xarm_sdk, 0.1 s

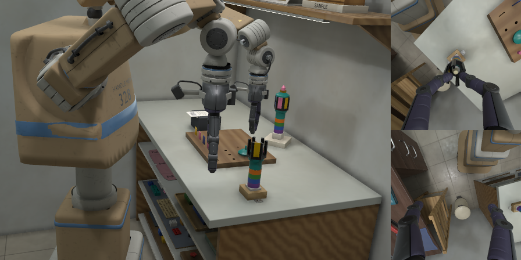R 312 -266 353, 0 0 -100, 0 100 0, 126, tips 0 -74 146, 0 74 147. L 469 230 236, 0 -2 -100, 32 95 -2, 12, tips 0 15 145, 0 -14 146. Base. Camera 269 -1119 701, 1 94 -34, 100 1 5
right.set_servo_cartesian([312.5, -266.3, 353.3, 179.9, -0.2, 180.0])
right.set_gripper_position(850)
right.move_thumb(0.0, -74.4, 146.1)
right.move_index(0.0, 73.6, 146.7)
left.set_servo_cartesian([469.5, 230.0, 235.6, -179.1, 0.3, 161.6])
left.set_gripper_position(79)
left.move_thumb(0.0, 14.6, 145.4)
left.move_index(0.0, -13.8, 146.4)
base.move(0.0, 0.0, 0.0)

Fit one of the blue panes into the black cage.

right.set_servo_cartesian([312.7, -265.6, 353.4, 180.0, -0.2, 180.0])
left.set_servo_cartesian([453.9, 270.6, 227.7, -179.1, 0.3, 153.0])
left.set_gripper_position(77)
left.move_thumb(0.0, 13.8, 145.4)
left.move_index(0.0, -13.2, 146.3)
base.move(0.1, 0.0, 0.0)
